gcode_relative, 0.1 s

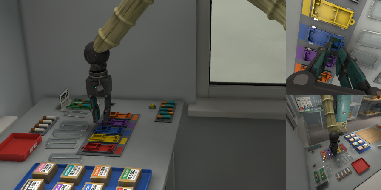R 835 -375 54, 0 0 -100, 98 20 0, 24. Base. Camera 188 883 655, 34 -87 -35, -94 -35 -4

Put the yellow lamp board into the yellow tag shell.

G91 G1 X-4.9 Y-14.0 Z6.3 A0.0 B-0.1 C6.3 S23.8
